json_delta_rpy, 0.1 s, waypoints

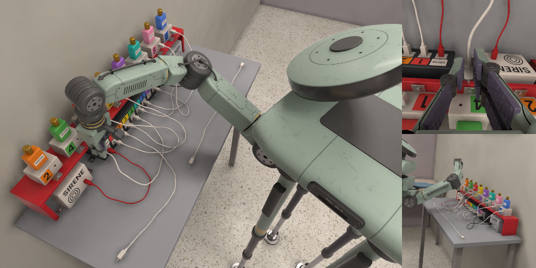R 556 439 168, 13 7 -99, -47 88 0, 13. Base. Camera -11 538 894, 45 -40 -80, -67 -74 0

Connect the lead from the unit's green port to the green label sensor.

{"arm": {"position": {"x": 42.0, "y": 8.7, "z": -0.5}, "rotation": {"roll": 0.3, "pitch": -0.7, "yaw": -2.5}, "grip": 0.00}, "base": {"forward": 0.1, "left": 0.6, "turn_left": 0.0}}
